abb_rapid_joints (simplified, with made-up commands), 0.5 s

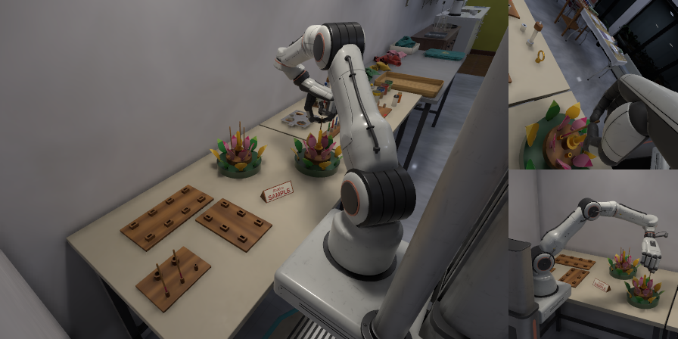R joints 38 42 71 -74 113 76, 433 -476 187, -18 9 -98, -84 -54 11, 0, tips 25 54 154, 26 76 156, 10 62 94, -14 59 84, -31 58 76. Torso joints 551. Base. Camera -41 508 698, 53 -62 -57, -76 -65 -1
MoveAbsJ [38.2,42.4,70.5,-74.1,113.3,75.7], v10, fine, tool0;
g_MoveTo 0.0;
Set_thumb [24.5,53.5,154.1];
Set_index [26.4,75.5,156.4];
Set_middle [9.5,62.2,94.0];
Set_ring [-14.4,58.9,84.0];
Set_little [-30.9,58.1,75.8];
Set_torso [551.3];
Set_base [0.0,0.0,0.0];

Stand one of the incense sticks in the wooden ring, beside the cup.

MoveAbsJ [38.2,42.7,70.9,-73.6,112.4,76.6], v20, fine, tool0;
Set_thumb [24.4,55.6,153.0];
Set_index [26.6,73.1,155.1];
Set_middle [9.5,62.2,93.8];
Set_ring [-14.7,59.3,84.0];
Set_little [-30.3,58.0,75.6];
